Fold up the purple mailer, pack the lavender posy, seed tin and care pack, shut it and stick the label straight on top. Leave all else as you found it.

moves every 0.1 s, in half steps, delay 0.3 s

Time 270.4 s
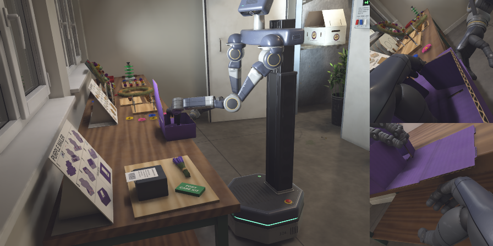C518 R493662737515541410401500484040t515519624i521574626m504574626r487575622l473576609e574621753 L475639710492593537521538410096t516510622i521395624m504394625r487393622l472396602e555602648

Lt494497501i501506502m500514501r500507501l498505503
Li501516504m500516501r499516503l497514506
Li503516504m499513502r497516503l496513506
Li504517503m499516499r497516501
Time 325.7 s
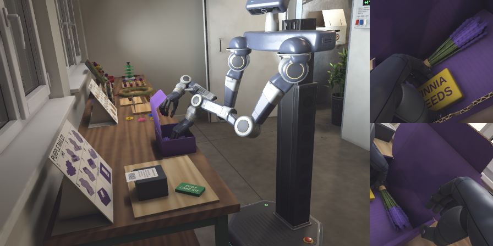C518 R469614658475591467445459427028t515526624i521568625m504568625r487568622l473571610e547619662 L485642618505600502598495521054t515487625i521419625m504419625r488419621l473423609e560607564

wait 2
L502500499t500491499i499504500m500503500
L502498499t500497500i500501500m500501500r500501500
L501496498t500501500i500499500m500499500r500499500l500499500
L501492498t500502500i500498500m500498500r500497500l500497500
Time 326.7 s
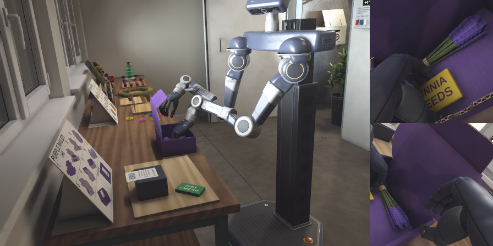C518 R469614658476591467445459427028t515526624i521568625m504568625r487568622l473571610e547619662 L485643618505600501598495521057t515490625i521417625m504417625r487417621l473421609e560607564

L493398494500498500500
L496404484498496499500t500500499e462466502
L507432452498488501500t500499500
L518462420499480502500l500499500
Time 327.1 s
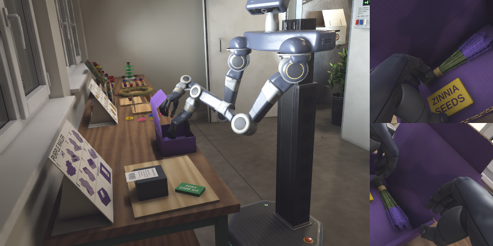C518 R469614658475591467445459427028t515526624i521568625m504568625r487568622l473571610e547619662 L484628617505600502597495522064t515493625i521414625m504414625r487413621l473415609e556604565

L525484403500474500500
L526494399500472500500
L525496401499472502500l500499500
L524496401498474501500
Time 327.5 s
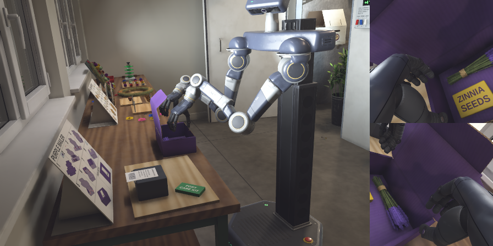C518 R469614658475591467445459427028t515526624i521568625m504568625r487568622l473571610e547619662 L486615602504600502593496535064t515493625i521414625m504414625r487413621l473414609e554603560

L522498398498474499500l500498500
L520500398498474499500
L518500399498476501500e528512466
L513500400498478501500
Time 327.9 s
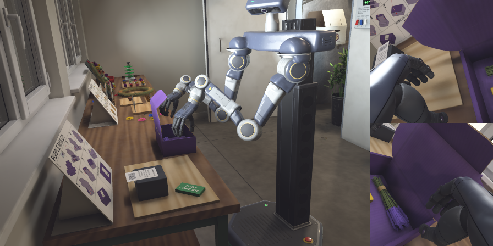C518 R469614658475591467445459427028t515526624i521568625m504568625r487568622l473571610e547619662 L490614583502600502586497551064t515493625i521414625m504414625r487413621l473412609e560607554

L508504398498480501500
L504504397499482502500
L504504397500482500500
L503504399498482499500
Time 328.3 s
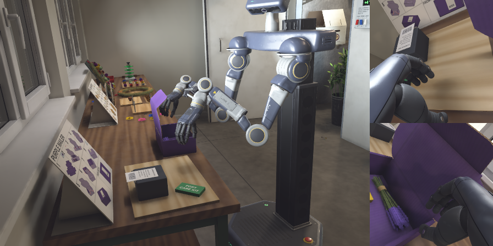C518 R469614658475591467445459427028t515526624i521568625m504568625r487568622l473571610e547619662 L493615557501600501574498567064t515493625i521414625m504414625r487413621l473411609e568611546

L503506399498482501500
L506506398498480501500
L505504400498480501500
L503504399499482502500e504494472
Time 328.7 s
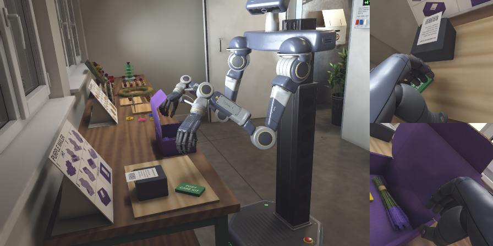C518 R469614658475591467445459427028t515526624i521568625m504568625r487568622l473571610e547619662 L493616538501600501565498576064t515493625i521414625m504414625r487413621l473411609e570611542

L504504397499482502500e500490469
L504504405498482501500
L503502443
hold
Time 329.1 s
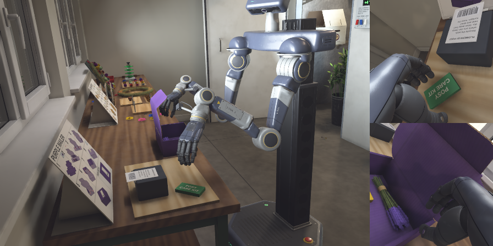C518 R469614658475591467445459427028t515526624i521568625m504568625r487568622l473571610e547619662 L494617515500600501553499584064t515493625i521414625m504414625r487413621l473411609e572611537

L502498501
hold
hold
hold
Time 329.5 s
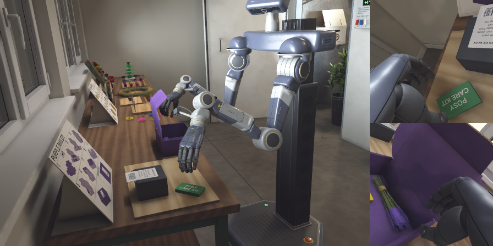C518 R469614658475591467445459427028t515526624i521568625m504568625r487568622l473571610e547619662 L494618504500600500548500588064t515493625i521414625m504414625r487413621l473411609e572610534

L499530502t500503500i500498500m500497500r500498500l500498499
L499558502
L502568501i500498500r500498500
L502564501l500499500
L502554501
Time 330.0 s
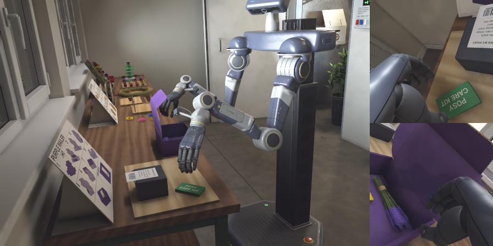C518 R469614658475591467445459427028t515526624i521568625m504568625r487568622l473571610e547619662 L494620505500600500548500588065t515493625i521413625m504413625r487413621l473411609e573611535

L500544500
L500538500
L502534501
L502520501
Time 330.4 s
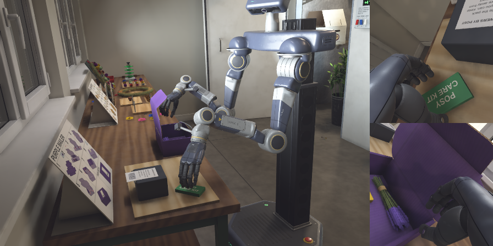C518 R469614658475591467445459427028t515526624i521568625m504568625r487568622l473571610e547619662 L494635505500600500548500588069t515495625i521411625m504411625r487411621l473409608e579614539

hold
hold
hold
hold
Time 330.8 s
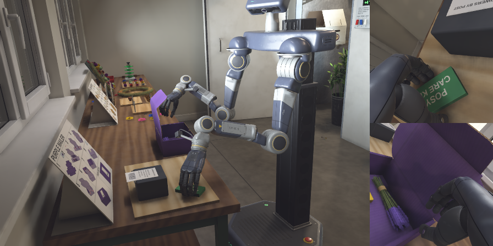C518 R469614658475591467445459427028t515526624i521568625m504568625r487568622l473571610e547619662 L493641505500600500548500588069t515495625i521411625m504411625r487411621l473409609e581615540

Lt500497500i500505500m500504500r500504500l500504501
Li500506500m500505500r500505500
Lt500496500m500505500r500505500l500505500
Lt500497500i500505500m500505500r500505500l500504500
Lt500497500i500505500m500505500r500505500l500504500
Lt500497500i500505500m500505500r500505500l500504500
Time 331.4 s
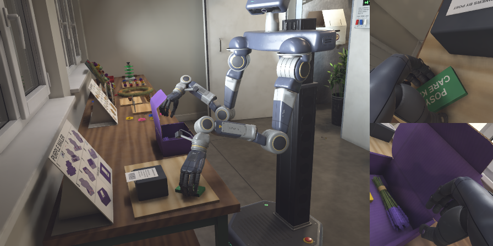C518 R469614658475591467445459427028t515526624i521568625m504568625r487568622l473571610e547619662 L493641505500600500548500588062t515493625i521416625m504415625r487415621l473413610e581615540

Lt500496500i500505500m500505500r500505500l500504500
Li500505500m500505500r500505500l500504500
Lt500501500i500499500m500505500r500505500l500504500
Lt500496500i500501500m501500500r500504500l500505500
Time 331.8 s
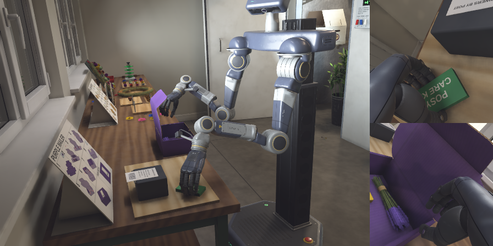C518 R469614658475591467445459427028t515526624i521568625m504568625r487568622l473571610e547619662 L493641505500600500548500588053t515490625i521422625m504421625r487421621l473419609e581615540

Lt500491499i500503499r500501500
Lt500485498i500506499m500500499
Lt500487499m500502499
Lt500487499i500508500m500505499l500502500
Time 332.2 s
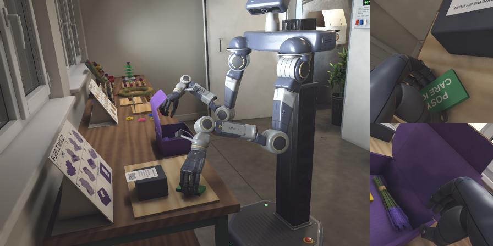C518 R469614658475591467445459427028t515526624i521568625m504568625r487568622l473571610e547619662 L493641505500600500548500588053t515491625i521423625m504423626r487425622l473424609e581615540

Lt500488499
hold
Lt499488499
L502494501
L502468501
L502438499
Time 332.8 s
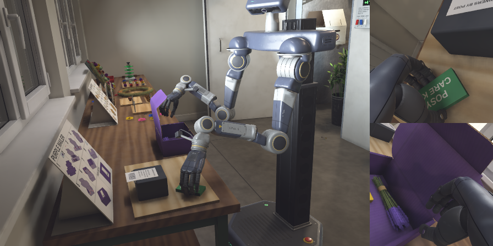C518 R469614658475591467445459427028t515526624i521568625m504568625r487568622l473571610e547619662 L493641505500600500548500588050t516488624i521423626m504423625r487423622l473427609e581615540

L502412501
L502398507
L500412535502506501500e464478480
L500436566502512499500
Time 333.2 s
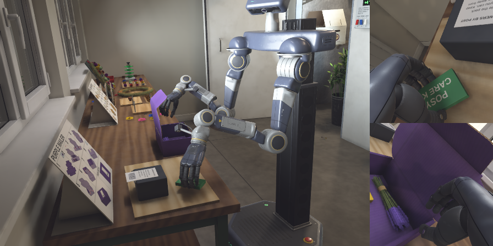C518 R469614658475591467445459427028t515526624i521568625m504568625r487568622l473571610e547619662 L494632505500600500548501588050t515488624i521423626m504423625r487423622l473427609e579614539

L501466592501516498500
L500486604501520498500
L500496610501520498500
L500498610502520501500
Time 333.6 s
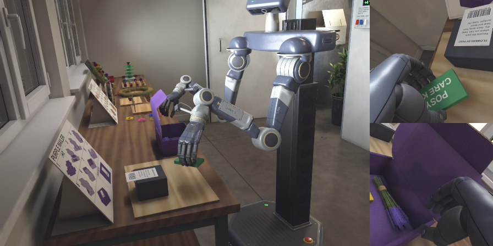C518 R469614658475591467445459427028t515526624i521568625m504568625r487568622l473571610e547619662 L493615518500600500555500584050t515488624i521423626m504423625r487423622l473427609e571610537

L501498608502520499500
L501498608502520499500
L498496610502520501500
L499496608502522499500
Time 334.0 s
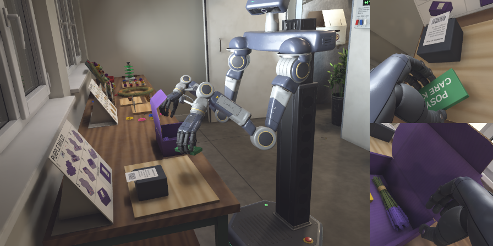C518 R469614658475591467445459427028t515526624i521568625m504568625r487568622l473571610e547619662 L493614542501600501567499574050t515488624i521423626m504423625r487423622l473427609e569611543

L498498605501522498500e474488520
L494500604501522498500
L489500601502524499500t501488499
L483500597502524499500
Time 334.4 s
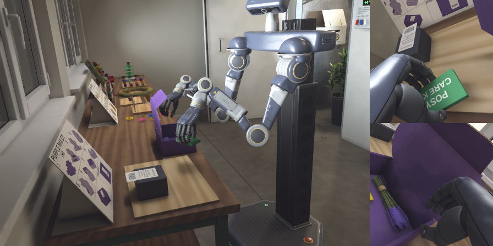C518 R469614658475591467445459427028t515526624i521568625m504568625r487568622l473571610e547619662 L493614564502600501577498564050t515488624i521423626m504423625r487423622l473427609e566610547

L482500595502524501500
L480502594502526501500
L480502594502526499500
L480502594502526499500
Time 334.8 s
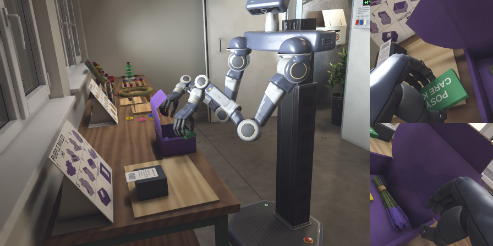C518 R469614658475591467445459427028t515526624i521568625m504568625r487568622l473571610e547619662 L489614589503600501588497547050t515488624i521423626m504423625r487423622l473427609e558606555

L478502594502526501500
L480500588502524501500
L489498553502516501500
hold
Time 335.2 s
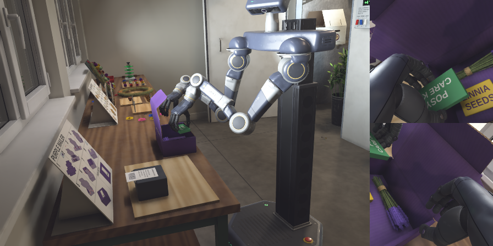C518 R469614658475591467445459427028t515526624i521568625m504568625r487568622l473571610e547619662 L485615607505600501595495531050t516488624i521423626m504423625r487423622l473427609e553602561

hold
L503498497
L502504499
L504530499e507506491
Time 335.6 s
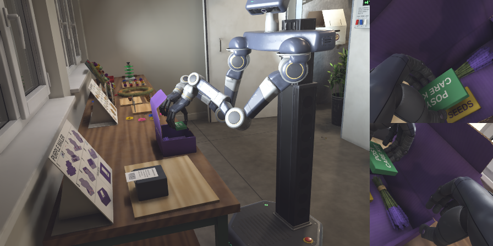C518 R469614658475591467445459427028t515526624i521568625m504568625r487568622l473571610e547619662 L483615617505600501598495521050t516488624i521423626m504423625r487423622l473427609e550598567

L504556499
L506566500
L506566500
L508562500
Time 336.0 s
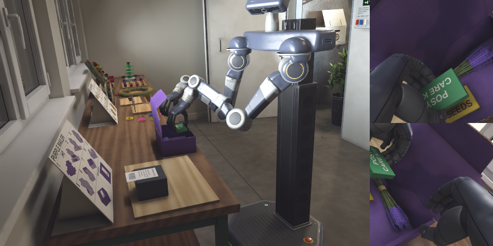C518 R469614658475591467445459427028t515526624i521568625m504568625r487568622l473571610e547619662 L483620617505600501598495521050t516488624i521423626m504423625r487423622l473427609e551599566

L510556501
L508544500m499503500r501502499
L506530500
L504514499
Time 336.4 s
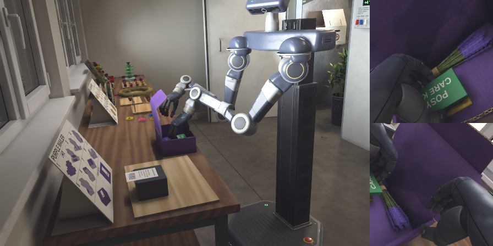C518 R469614658475591467445459427028t515526624i521568625m504568625r487568622l473571610e547618662 L484634617505600501598495522050t516488624i521423626m504423625r487423622l473427609e556604564

hold
hold
Lt500494500i500504500m500502500r500501500
L504500499t501500500i500501500m500501500r500500501
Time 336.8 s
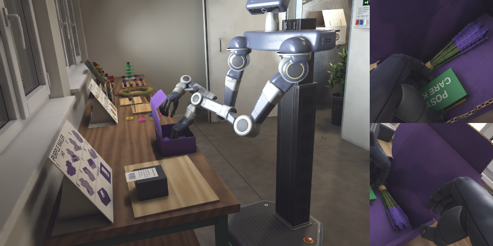C518 R469614658475591467445459427028t515526624i521568625m504568625r487568622l473571610e547618662 L485640618504600501598496521050t516488624i521423626m503423626r488424621l473427609e559606564

L504498499t500501500i500498500m500498500r500498500l500498500
L506494500t500502500i500497500m500497500r500497500l500497500
L504484499t500503500i500496500m500496500r500496499l500495500
L502470499t500505500i500493500m500493500r500493500l500491500
L496440499t499504500l500490500
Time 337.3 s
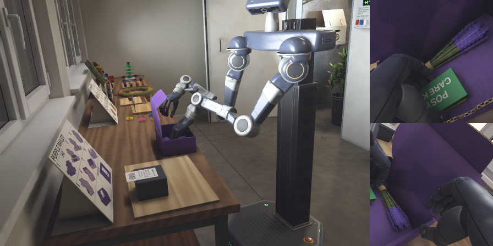C518 R469614658475591467445459427028t515526624i521568625m504568625r487568622l473571610e547618662 L485640618504600501598495521053t516490625i521422626m503423626r488423622l473426609e559606564

L493410494m501496500l500492500
L500404479499500502500t499499500i500499500
L509416461499502504500t500497500
L525444434498504506500e507510458
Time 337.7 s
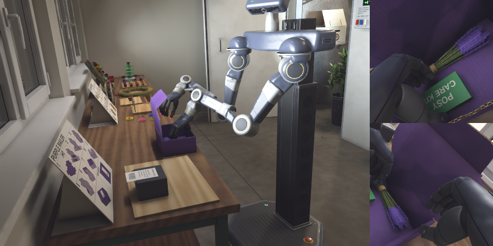C518 R469614658475591467445459427028t515526624i521568625m504568625r487568622l473571610e547618662 L484630618505600502598495522064t516494625i521415626m503415626r488416621l473415610e555603565

L536472415497506510500
L543488406499506510500
L545490405499506510500
L545490407497506510500
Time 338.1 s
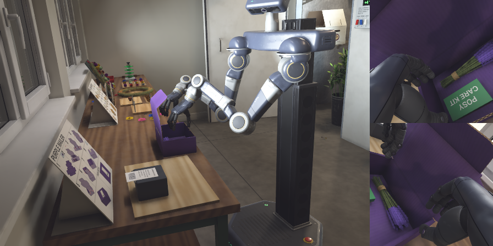C518 R469614658476591467445459427028t515526624i521568625m504568625r487568622l473571610e547619662 L486615609502600501598498520063t515492625i521414626m504415626r488415621l473413610e554603560

L543492406497504510500
L543492406499504510500
L543492406499506512500
L543490406497506512500
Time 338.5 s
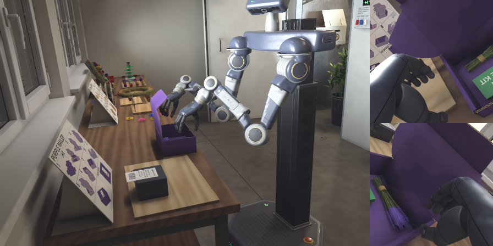C518 R469614658475591467445459427028t515526624i521568625m504568625r487568622l473571610e547619662 L496612586492600500599508515062t515492625i521414626m504415626r488415621l473413610e573614548

L543490406497506510500
L541492406497506510500
L541492406499506510500
L543490406499506512500
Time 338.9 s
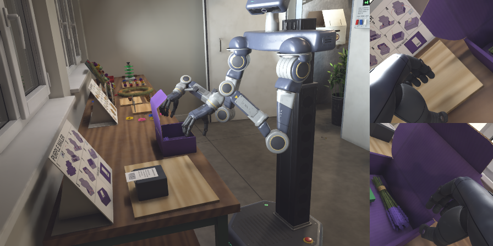C518 R469614658475591467445459427028t515526624i521568625m504568625r487568622l473571610e547619662 L504611567484599500598516512062t515492625i521414626m504415626r488415621l473413610e588619548

L543490404497504512500
L543492404497504510500
L543492406497506510500
L543492406497506510500
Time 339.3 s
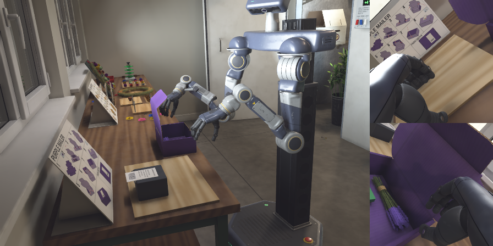C518 R469614658475591467445459427028t515526624i521568625m504568625r487568622l473571610e547619662 L513608544475597500597525506062t515492625i521414626m504415626r488415621l473413610e604621556

L539492413499506510500
L525494447
L509498482499502502500
hold
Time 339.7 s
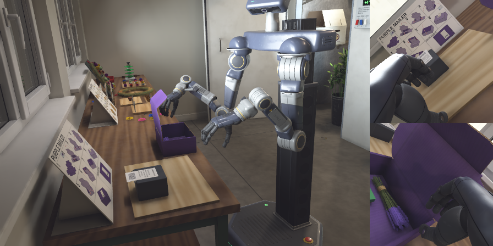C518 R469614658475591467445459427028t515526624i521568625m504568625r487568622l473571610e547619662 L521607525469595499595531503062t515492625i521414626m504415626r488415621l473413610e604621556

hold
hold
hold
B498497498
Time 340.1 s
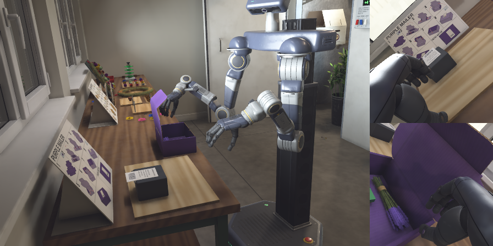C518 R469614658475591467445459427028t515526624i521568625m504568625r487568622l473571610e547619662 L524606518466594500594534501062t515492625i521414626m504415626r488415621l473413610e603621555

B493487493
B487474487
L503494511 B481462480
B476454476
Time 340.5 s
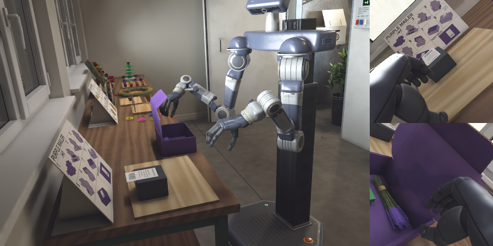C518 R469614659475591468444460427028t515526624i521568625m504568625r487568622l473571610e548619665 L523607519466594500594534501062t515492625i521414626m504415626r488415621l473413610e602621557

B473450473
B473450474
B476455476
B481464480
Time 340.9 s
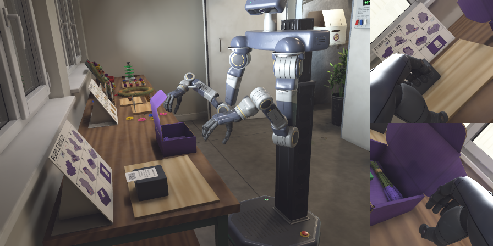C518 R474614683474591469441459431028t515526624i521568625m504568625r487568622l473571610e552619683 L521606540466594502594534495062t515492625i521414626m504415626r488415621l473413610e601621572

B487475486
B494488493
hold
hold
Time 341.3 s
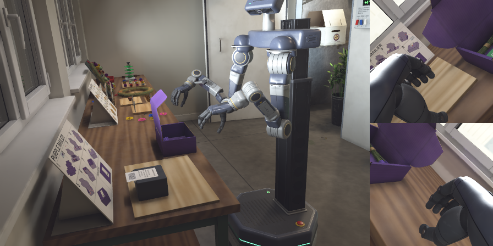C518 R483614716471591471436459435028t515526624i521568625m504568625r487568622l473571610e561619709 L519606570466594504593534488062t515492625i521414626m504415626r488415621l473413610e601621595

hold
hold
hold
hold
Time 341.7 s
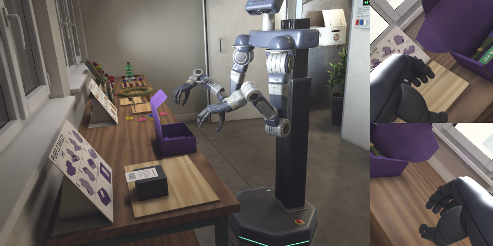C518 R484614719471591472435460436028t515526624i521568625m504568625r487568622l473571610e562619713 L518607573466594505593534488062t515492625i521414626m504415626r488415621l473413610e601621598

hold
hold
R483484485490506491500t500499500i500501500m500501500r500501500l500501500 L482490491515496500500t500495500i500504500m500506500r499506500l500505500
R466470474478514481500 L463478483528490497500t500489500i500510500m500512500r499512500l500511500
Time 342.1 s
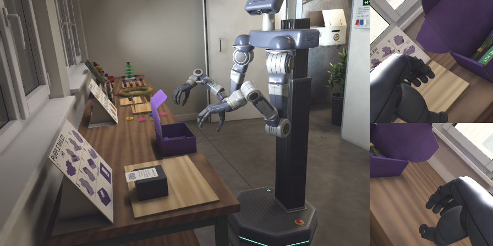C518 R484614720471591471435459436028t515526624i521568625m504568625r487568622l473571610e562619713 L518606574466594505593534487062t515492625i521414626m504415626r488415621l473413610e602621598

R459466468474516480500r500501500 L454474479532490496500t500489500m500513500r500512500
R459468468474516480500t500499500 L454474479532490498500t500490499i500511499m500506499r500505500l499509499
R461466470475516478500 L458474480532488498500t500497499m500506499r500505500l499503500
R462466471474516480500 L460476480532488498500t500497500i500506500l500504500
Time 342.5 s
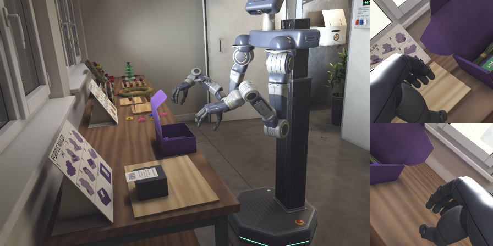C518 R479610716477590463427459445029t515525624i521569625m504569625r487569622l473572609e557617714 L513603572467593516594534496048t515485625i521421626m504423626r487423621l473421610e595620590

R461466468474516480500 L458476480532490498500t500498500m500503500l500502500
R461468468474516480500 L456476479532490498500t500497500
R461468470476516481500 L455476481532488498500i500502499m500501500
R461468470477516479500 L457478482532488498500t500494499i500504499m500502500
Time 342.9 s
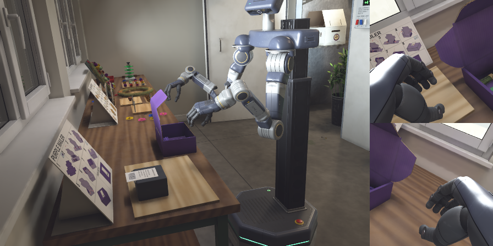C518 R472603709485585450417462460030t515524624i521569625m504569625r487570622l473572609e551615714 L504599569467588533594531510034t515479624i521429625m504430625r487429621l472426609e588617584

R461466468474516480500 L459478482532488498500t499500500i499500500m499500500
R463468469474516480500 L457478482532488498500t500500501i500498500m500499500
R462470466474516480500 L455478483532490498500
R459472462474516480500 L449482488530490498500
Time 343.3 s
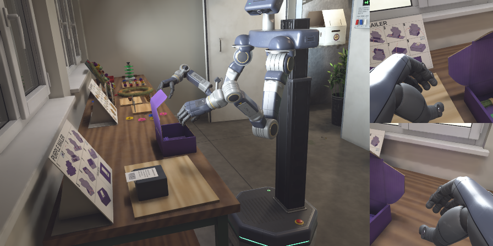C518 R461595701492575435406472479030t515524624i521569625m504569625r487570622l473572609e543611713 L492593565465577554593524527027t515474624i521433625m504432625r487430621l472428609e579613577

R455482446478516481500 L439490504528490497500
R453494431481512484500 L430502522525490499500
R457510417488508490500 L428516542515494500500
R467524418495504496500 L437526553
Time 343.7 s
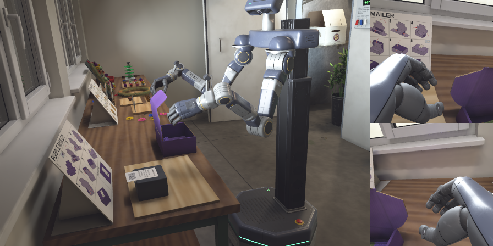C518 R453589694494564423402482493030t515524624i521569625m504569625r487570622l473572609e538608710 L483588562462565566592516537030t515476625i521431625m504431625r487430621l472428609e574609574

R483518448 L465518538500498500500
R496506484
L504498501
hold
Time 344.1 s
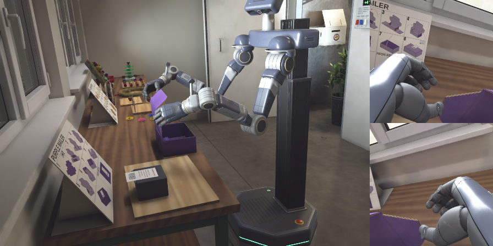C518 R443591676494557418400490501030t515524624i521569625m504569625r487570622l473572609e537607704 L467591570460557572590510542030t515476625i521431625m504431625r487430621l472428609e568608577

hold
R502500501
hold
R502500501
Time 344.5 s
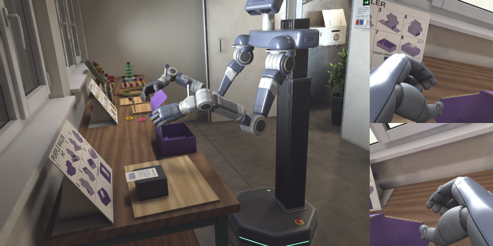C518 R443592674494557418401490501030t515524624i521569625m504569625r487570622l473572609e537607703 L466592572460557572590510543030t515476625i521431625m504431625r487430621l472428609e568608578

hold
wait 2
R505508489t500505500i500495500m500496500r500495500l500495500 L498506514t500494499i500504500m500505500r500505500l500505500
R509516475 L497516526
R510520472t500505500i500495500m500496500r500495500l500495500 L498520531t500494499r500505500l500505500
